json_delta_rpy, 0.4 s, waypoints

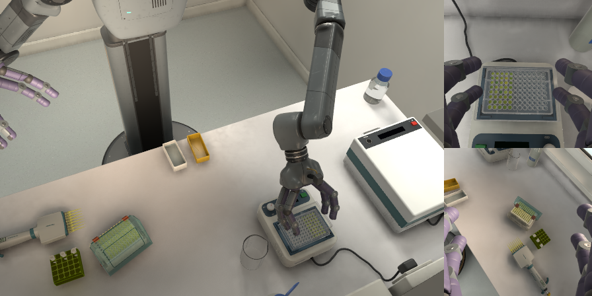R 420 -388 386, 60 50 -63, 77 -58 27, 151, tips 22 -87 176, 22 87 176, -22 87 176, -22 -87 176. L 832 210 140, 69 0 -72, 0 -100 0, 96, tips 22 58 176, 22 -57 176, -22 -61 176, -22 62 176. Camera 1127 -255 1123, -50 28 -82, 41 91 6

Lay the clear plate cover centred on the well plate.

{"right": {"position": {"x": -0.1, "y": 0.2, "z": 0.1}}, "left": {"position": {"x": 4.4, "y": 0.9, "z": -13.2}, "rotation": {"roll": 0.0, "pitch": -2.6, "yaw": 0.0}, "grip": 0.63, "index": {"index_x": 0.0, "index_y": -0.3, "index_z": 0.0}, "middle": {"middle_x": 0.0, "middle_y": 32.4, "middle_z": -3.0}, "ring": {"ring_x": 0.0, "ring_y": -33.6, "ring_z": -4.0}}}
